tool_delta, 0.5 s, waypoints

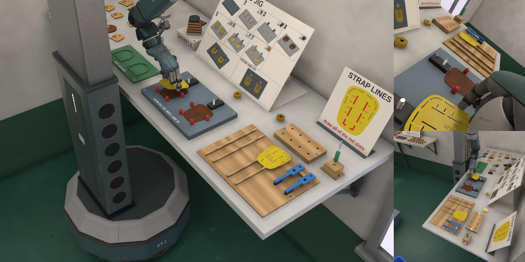R -70 939 1269, 9 99 5, 58 -2 -81, 46, tips 15 4 124, 15 87 125, 6 44 72. Base. Camera 1823, 1 67 74, 100 -2 0

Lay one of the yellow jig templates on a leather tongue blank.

R498495506500500500497t500501500i500498500m500500501 B501500500
